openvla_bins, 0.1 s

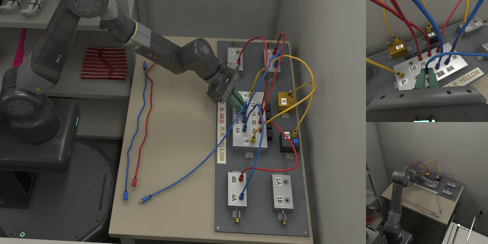R 181 -47 1358, 63 67 40, -43 73 -53, 9. Base. Camera 1948, 0 -57 -82

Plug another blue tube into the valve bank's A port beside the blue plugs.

128 131 132 128 127 129 0 128 128 128
